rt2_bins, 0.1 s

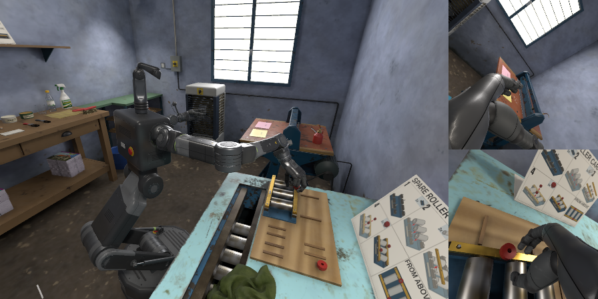R 390 -669 96, 1 0 -100, 7 -100 0, 40, tips 15 19 124, 24 74 125, 6 74 125, -10 40 66, -21 39 60. L 522 143 259, 65 -75 10, -76 -65 4, 96, tips 15 12 123, 21 -106 124, 4 -106 125, -13 -107 122, -28 -104 102. Base. Camera -423 -1007 651, 65 64 -42, 71 -71 3

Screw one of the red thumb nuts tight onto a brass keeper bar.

0 130 127 128 128 128 128 149 128 129 128 128 128 128 128 128 128 128 128 128 128 128 128 128 128 128 128 128 128 0 128 128 128 128 128 128 128 128 128 128 128 128 128 128 128 128 128 128
